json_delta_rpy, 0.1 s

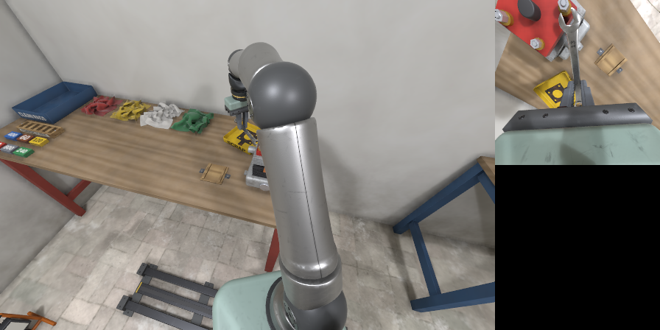R 612 53 226, 1 0 -100, -34 94 -1, 12. Head -10 48. Camera 10 137 680, 65 -11 -75, -17 -99 0

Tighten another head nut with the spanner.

{"arm": {"position": {"x": 3.8, "y": -10.8, "z": 7.3}, "rotation": {"roll": -0.1, "pitch": 0.0, "yaw": 0.9}, "grip": 0.00}}
